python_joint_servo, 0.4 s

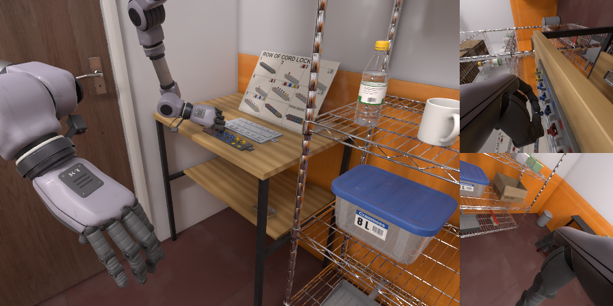R joints -58 0 137 0 -42 0, 167 -271 969, 0 0 -100, 100 0 0, 96, tips 15 -12 123, 26 105 124, 5 106 125, -16 106 122, -40 102 103. L joints -52 26 56 -143 -60 129, 16 493 837, 43 74 -51, -89 43 -14, 0, tips 16 -36 108, 21 -53 110, 5 -44 66, -12 -41 60, -27 -39 53. Torso joints 638. Base. Camera 423 -503 1273, -32 83 -45, 94 35 -1
right.servo_j([-1.010, -0.001, 2.393, -0.001, -0.737, 0.000])
right.gripper.move(0.096)
right.move_thumb(0.015, -0.012, 0.123)
right.move_index(0.026, 0.105, 0.124)
right.move_middle(0.005, 0.106, 0.125)
right.move_ring(-0.016, 0.106, 0.122)
right.move_little(-0.040, 0.102, 0.103)
left.servo_j([-0.908, 0.452, 0.978, -2.500, -1.053, 2.248])
left.gripper.move(0.000)
left.move_thumb(0.016, -0.036, 0.108)
left.move_index(0.021, -0.053, 0.110)
left.move_middle(0.005, -0.044, 0.066)
left.move_ring(-0.012, -0.041, 0.060)
left.move_little(-0.027, -0.039, 0.053)
torso.move(0.638)
base.move(0.000, 0.000, 0.000)

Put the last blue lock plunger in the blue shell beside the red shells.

left.servo_j([-0.899, 0.449, 0.967, -2.506, -1.053, 2.252])
left.move_thumb(0.017, -0.040, 0.106)
left.move_index(0.021, -0.049, 0.108)
left.move_ring(-0.011, -0.041, 0.059)
